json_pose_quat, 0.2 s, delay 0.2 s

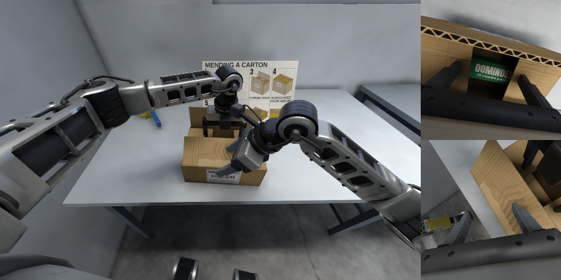R 375 17 151, 12 55 -82, 98 -21 0, 79. L 502 37 112, 1 0 -100, 13 -99 0, 110. Base. Head 10 46. Camera 118 14 489, 69 12 -72, 18 -98 0
{"right": {"position": [0.375, 0.017, 0.151], "rotation": [0.186, -0.743, -0.600, -0.231], "gripper": 0.079}, "left": {"position": [0.502, 0.037, 0.112], "rotation": [0.000, 0.998, 0.067, 0.007], "gripper": 0.110}, "base": [0.000, 0.000, 0.000], "head": [0.178, 0.798]}

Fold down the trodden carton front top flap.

{"right": {"position": [0.394, 0.019, 0.117], "rotation": [0.186, -0.742, -0.600, -0.234], "gripper": 0.080}, "left": {"position": [0.504, 0.036, 0.142], "rotation": [0.001, 0.998, 0.067, 0.002]}}
